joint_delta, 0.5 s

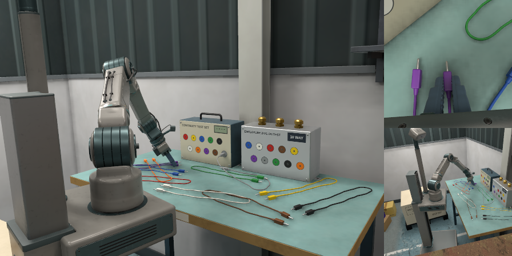R joints -59 53 -16 87 -29 37 99, 543 387 15, 45 -22 -87, -43 -90 0, 11. Torso joints 573. Base. Camera -335 -818 450, 63 76 -18, 77 -64 -4

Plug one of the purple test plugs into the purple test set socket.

R502406509538501536447489 B500500500
